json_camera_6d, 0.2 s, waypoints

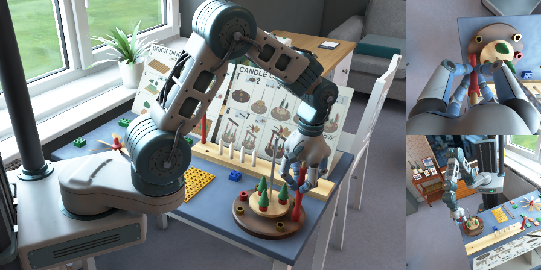R 253 127 1023, -1 86 51, -18 -50 85, 11, tips 0 -16 156, 15 0 156, 0 14 157, -14 0 157. Base. Camera 757, 0 -87 -50
{"arm": {"position": [0.253, 0.127, 1.023], "rotation": [-0.984, 0.082, -0.159, -0.178, -0.501, 0.847], "gripper": 0.011, "thumb": [0.000, -0.016, 0.156], "index": [0.015, 0.000, 0.156], "middle": [0.000, 0.014, 0.157], "ring": [-0.014, 0.000, 0.157]}, "base": [0.000, 0.000, 0.000]}

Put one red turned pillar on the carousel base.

{"arm": {"position": [0.253, 0.127, 1.023], "rotation": [-0.984, 0.082, -0.159, -0.178, -0.500, 0.847], "gripper": 0.012, "thumb": [0.000, -0.018, 0.156], "index": [0.018, 0.000, 0.157], "middle": [0.000, 0.016, 0.157], "ring": [-0.016, 0.000, 0.157]}, "base": [0.000, 0.000, 0.000]}
